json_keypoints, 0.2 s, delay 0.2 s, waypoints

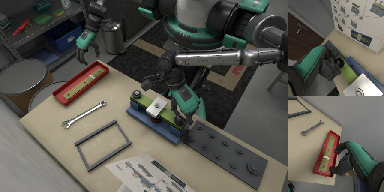R 402 -339 953, -1 1 -100, 98 -20 -1, 54, tips 15 12 125, 24 81 125, 7 81 125, -10 40 66, -22 39 60. L 440 177 964, -1 1 -100, -27 -96 0, 5, tips 18 -32 106, 19 -60 108, 6 -45 62, -10 -42 56, -22 -42 51. Base. Camera 772 282 1542, -46 -38 -80, -60 80 -3
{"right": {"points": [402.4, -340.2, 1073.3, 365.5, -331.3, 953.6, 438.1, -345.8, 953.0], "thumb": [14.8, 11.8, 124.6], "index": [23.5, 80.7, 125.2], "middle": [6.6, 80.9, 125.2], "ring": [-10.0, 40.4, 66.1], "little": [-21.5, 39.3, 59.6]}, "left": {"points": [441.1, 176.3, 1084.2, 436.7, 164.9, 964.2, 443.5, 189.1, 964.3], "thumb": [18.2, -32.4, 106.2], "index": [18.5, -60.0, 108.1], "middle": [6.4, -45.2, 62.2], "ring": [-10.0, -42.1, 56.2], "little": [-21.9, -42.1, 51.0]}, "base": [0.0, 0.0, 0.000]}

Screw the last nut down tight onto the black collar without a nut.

{"right": {"points": [402.4, -340.1, 1073.3, 365.6, -331.3, 953.6, 437.9, -345.7, 953.0], "thumb": [14.9, 12.5, 124.6], "index": [23.5, 80.9, 125.2], "middle": [6.6, 81.0, 125.2], "ring": [-10.1, 40.4, 65.4], "little": [-21.4, 39.4, 59.2]}, "left": {"points": [441.3, 176.2, 1082.9, 437.6, 167.3, 962.9, 443.0, 186.6, 962.9], "thumb": [19.0, -40.8, 101.9], "index": [20.2, -49.8, 102.6], "middle": [6.5, -44.4, 62.7], "ring": [-9.6, -41.0, 57.6], "little": [-20.8, -40.3, 52.2]}, "base": [-0.2, 0.0, 0.000]}
